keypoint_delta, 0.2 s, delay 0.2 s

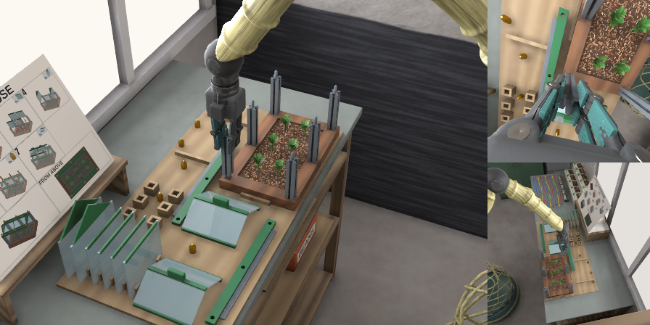R -48 1031 1290, 1 100 0, 90 -1 -43, 21. Camera 1188, 0 65 76, 100 1 0

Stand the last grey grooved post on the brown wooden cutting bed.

R500510500519499490481500508
